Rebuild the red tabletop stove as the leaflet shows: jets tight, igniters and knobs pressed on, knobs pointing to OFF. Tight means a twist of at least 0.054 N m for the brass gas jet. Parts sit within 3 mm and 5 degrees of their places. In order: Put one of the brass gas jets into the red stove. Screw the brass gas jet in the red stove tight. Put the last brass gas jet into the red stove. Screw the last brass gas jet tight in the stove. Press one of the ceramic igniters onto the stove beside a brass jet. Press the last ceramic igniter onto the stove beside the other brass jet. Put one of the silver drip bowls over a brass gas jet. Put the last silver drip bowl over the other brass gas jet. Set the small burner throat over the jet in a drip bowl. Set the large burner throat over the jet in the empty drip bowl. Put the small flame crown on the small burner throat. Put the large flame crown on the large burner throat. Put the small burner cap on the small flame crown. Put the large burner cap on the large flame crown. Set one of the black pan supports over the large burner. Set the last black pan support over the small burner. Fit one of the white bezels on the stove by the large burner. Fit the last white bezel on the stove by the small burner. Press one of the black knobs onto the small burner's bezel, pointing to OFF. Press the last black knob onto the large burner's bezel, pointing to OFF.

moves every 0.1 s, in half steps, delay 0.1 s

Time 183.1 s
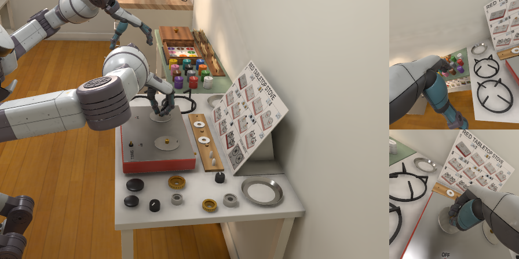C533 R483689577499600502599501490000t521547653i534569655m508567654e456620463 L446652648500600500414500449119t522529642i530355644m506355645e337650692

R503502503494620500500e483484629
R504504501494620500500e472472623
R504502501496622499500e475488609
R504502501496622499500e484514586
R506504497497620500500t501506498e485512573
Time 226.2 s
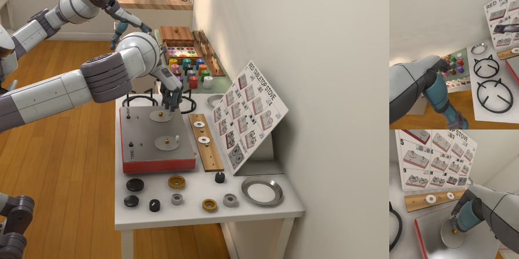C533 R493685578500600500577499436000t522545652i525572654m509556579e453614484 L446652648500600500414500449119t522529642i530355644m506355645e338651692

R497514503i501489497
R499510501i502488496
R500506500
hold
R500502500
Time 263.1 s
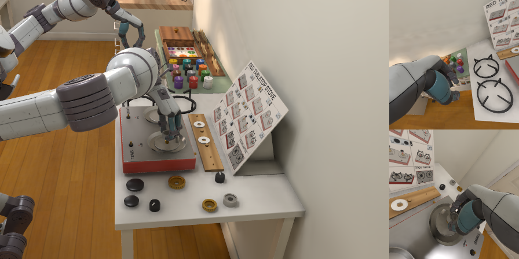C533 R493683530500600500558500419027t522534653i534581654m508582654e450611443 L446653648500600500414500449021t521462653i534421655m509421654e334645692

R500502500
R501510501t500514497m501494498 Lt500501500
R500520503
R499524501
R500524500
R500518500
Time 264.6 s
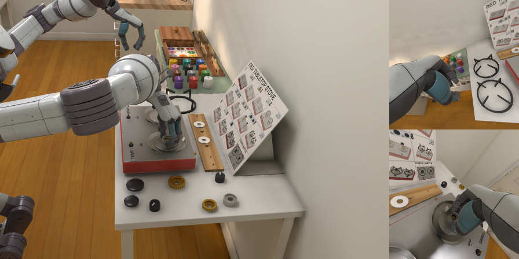C533 R493689531500600500558500419030t521532653i534582655m509583655e451615444 L446653648500600500414500449024t521464653i533420654m509420655e334645692

Rt500499500i500501499m500501500
Ri500501500m500501500
Rt500495500i500505500m500505500
Rt501494499i500506500m500506499
Rt501496500i500504500m500504500
Rt501500500m500501500
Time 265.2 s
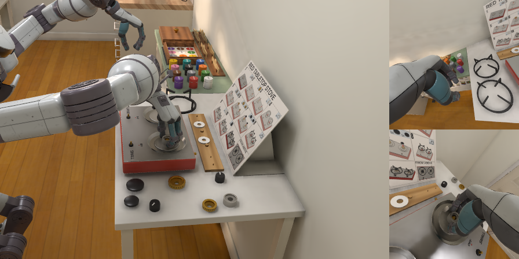C533 R493690531500600500558500419039t521528653i534587654m510588655e451615444 L446653648500600500414500449024t521464653i533420654m509420655e334645692

R500498500
Rt500501500
R500488500
R500472500
R507460493500498500500t500496500i500504500m500503500
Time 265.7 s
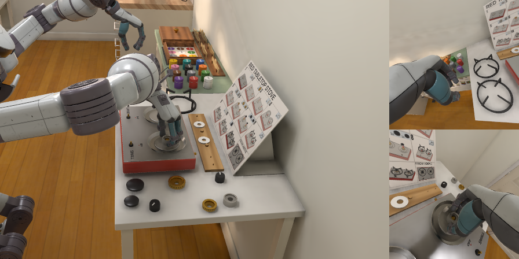C533 R493687531500600500558500419041t521528653i534589654m510589655e451613444 L446653648500600500414500449024t521464653i533420654m509420655e334645692

R519458479500496500500t500494500i500506500m500506500
R540466458500492500500e485486465
R563482438500486500500e482494445
R577498424500482500500
R580508419500482500500
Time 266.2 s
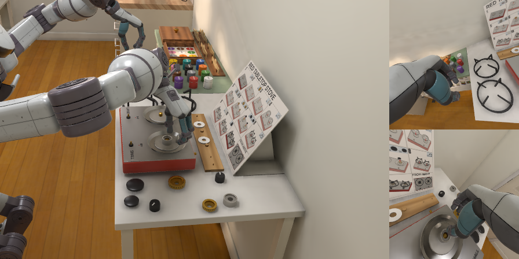C533 R503680521500600500564500424052t521522653i534594654m510595655e448611436 L446653648500600500414500449024t521464653i533420654m509420655e334645692

R579512420500482500500
R577516422501482499500
R579520423501482499500
R579524420500482497500e485522450
R579526420500482497500
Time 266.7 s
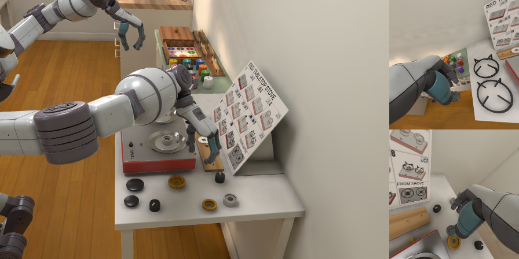C533 R526684497499600500577501436052t521522653i534594654m510595655e443618418 L446653648500600500414500449024t521464653i533420654m509420655e334645692

R579528423500482497500
R574532427501482499500
R571534430501482499500
R557534441500486497500
R536530462500492497500
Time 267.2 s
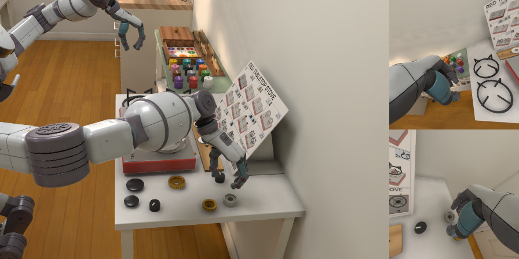C533 R544691480499600500586501448052t521522653i534594654m510595655e441625410 L446653648500600500414500449024t521464653i533420654m509420655e334645692

R519520482500496497500
R509510494
R503504500
hold
hold
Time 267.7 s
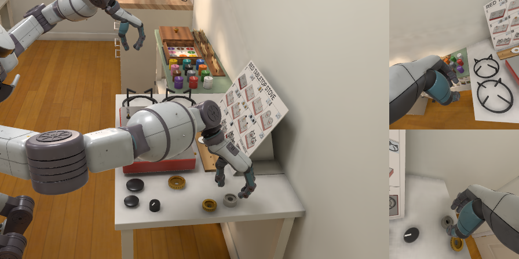C533 R548695476500600500587500451052t521522653i534594654m510595655e441628408 L446653648500600500414500449024t521464653i533420654m509420655e334645692

hold
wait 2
R499518499
R499534499
R499544499e501510499
R500540500t500503500i500499500m500498500
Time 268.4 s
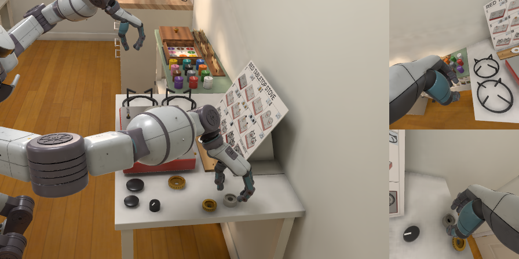C533 R547700476500600500587500451052t521522653i534594654m510595655e442630408 L446653648500600500414500449024t521464653i533420654m509420655e334645692

R500534500i500500501m499499500
R500524500t500506499i500498500m499498499
R500512500t500501500i500499500m500498500
Rm500499500
Rt500504500i500497500m500498500
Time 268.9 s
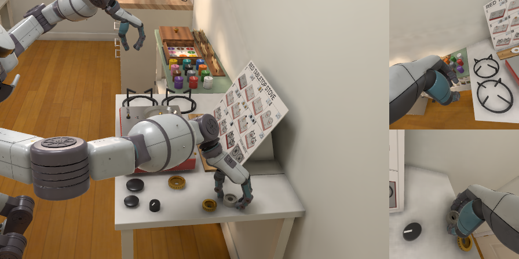C533 R547706476500600500587500451047t521525653i534593655m509592654e442632408 L446653648500600500414500449024t521464653i533420654m509420655e334645692

Rt500500501i500499500m500499500
Rt500503500i500496500m500496500
Rt500504500i500495500m500496500
Rm500495500
Rt500504500i500495500m500495500
Rt500502500i500499500m500499500
Rt501508498i499497499m500498499
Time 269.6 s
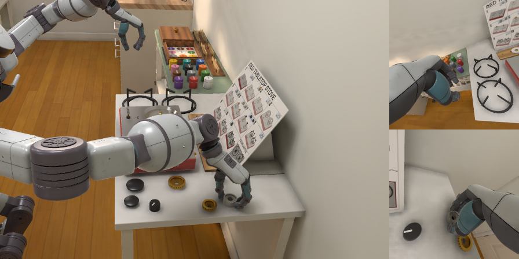C533 R547706476500600500587500451038t521529654i534587655m509587655e442632408 L446653648500600500414500449024t521464653i533420654m509420655e334645692

Rt501514497i499495499m500496498
Rt501514497i499494499m500494498
Rt501514497i499492498m500493498
R500496500
R499484501
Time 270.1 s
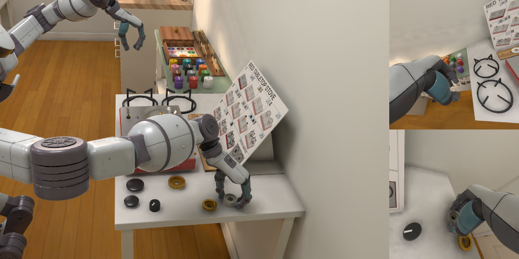C533 R547706476500600500587500451036t521531653i534587654m509587654e442632408 L446653648500600500414500449024t521464653i533420654m509420655e334645692

R496466507
R484450527500502500500
R471440548500504500500
R457444567500506500500
R450454577500508500500e510462538
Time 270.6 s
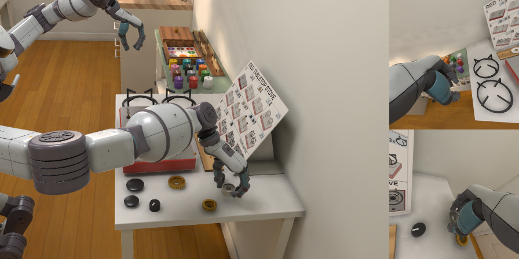C533 R544696481500600500586500449036t521531653i534587654m509587654e442628410 L446653647500600500414500449024t521464653i533420654m509420655e334645692

R448464584499508501500
R447466586500508503500
R445472587500508503500
R444476589500510500500
R444480589500510500500e515472561
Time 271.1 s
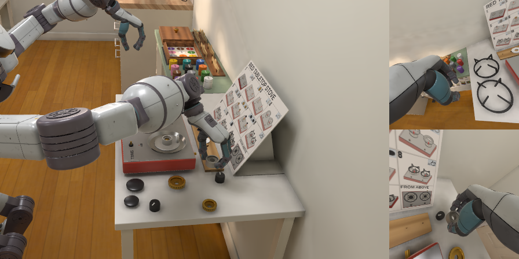C533 R529686505500600500582500442036t521531653i534587654m509587654e446619424 L446653648500600500414500449024t521464653i534420654m509420655e334645692

R445480590499508501500
R445482590499508501500
R443486590500508503500
R444488589501510501500
R444488589500510500500e511482576
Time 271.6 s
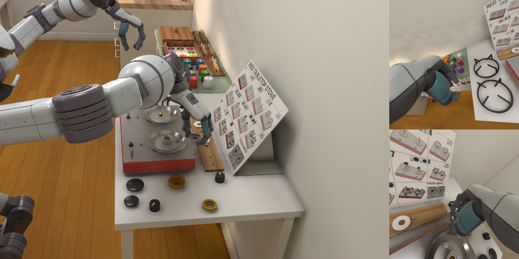C533 R514681529500600500577500436036t521531653i534587654m509587654e450614442 L446653648500600500414500449024t521464653i533420654m509420655e334645692

R444490589499508501500e509482581
R444492589499508501500e508486582
R444494589501508501500e506490586
R443498590501508501500
R444498589500508500500
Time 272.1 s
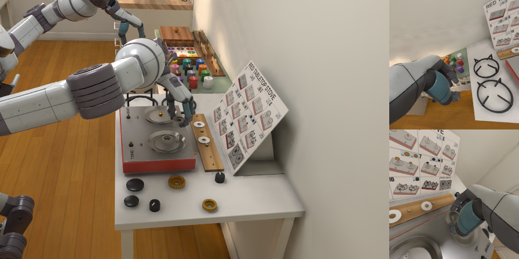C533 R499679552500600500571500430036t521531653i534587654m509587654e452610463 L446653648500600500414500449024t521464653i533420654m509420655e334645692

R444502589500508500500
R447508586500508500500
R454512576499508501500
R466516553
R481516530501502501500
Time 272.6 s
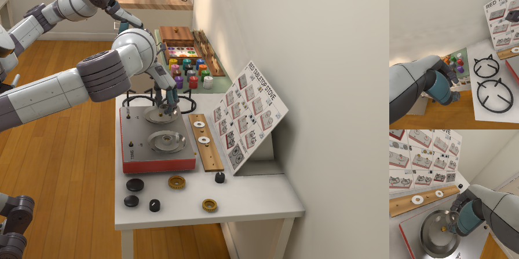C533 R485681574500600499566500425036t521531653i534587654m509587654e452612484 L446653648500600500414500449024t521464653i533420654m509420655e334645692

R491512511
hold
hold
hold
hold
